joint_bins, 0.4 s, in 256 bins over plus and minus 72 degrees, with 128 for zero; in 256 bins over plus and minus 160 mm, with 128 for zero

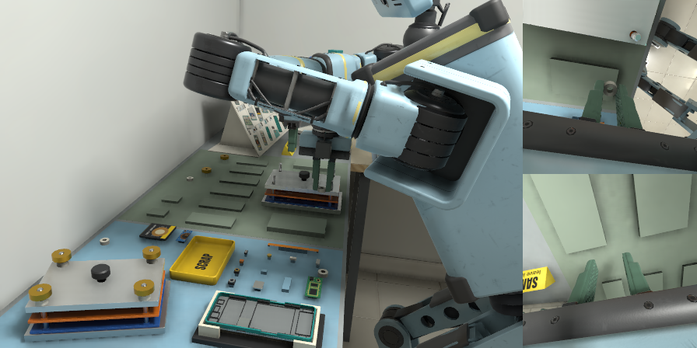R joints 130 51 -106 103 -87 80 -146, 520 -279 837, 0 0 -100, -29 96 0, 36. L joints 135 16 -101 132 -85 76 38, 300 33 857, -1 1 -100, -97 -24 1, 18. Torso joints 337. Base. Camera -13 914 1221, 44 -83 -35, -87 -48 3

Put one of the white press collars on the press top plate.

128 128 128 128 128 128 128 83 131 112 134 113 136 130 129 28 128 128 128 128
